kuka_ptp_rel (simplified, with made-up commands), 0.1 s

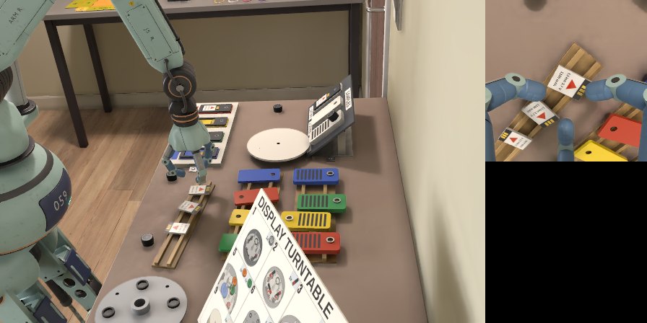R joints -12 34 121 -3 20 13, 397 88 58, 0 0 -100, 100 2 0, 44, tips 0 -30 133, 26 15 133, -26 15 133. Torso joints 309. Base. Camera 729 -1027 803, -16 83 -53, 99 13 -10

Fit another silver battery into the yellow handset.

PTP_REL {A1 0.09, A2 1.13, A3 -0.12, A4 -0.15, A5 -1.02, A6 -0.19}
GRIP(44.4)
